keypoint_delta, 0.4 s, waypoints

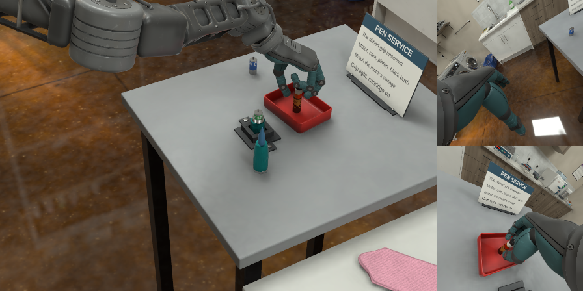R 154 860 1153, 4 100 -1, 100 -4 -3, 26, tips 15 27 124, 24 67 125, 6 68 125, -10 40 66. L -331 779 1404, 0 100 0, -71 0 -70, 96, tips 15 12 123, 21 -106 124, 4 -106 125, -13 -107 122. Camera 916, 0 66 75, 100 1 0

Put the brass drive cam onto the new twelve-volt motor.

R501500499510499501486500502t500505500i500492500m500492500r500500500 L500499500500501500501501500
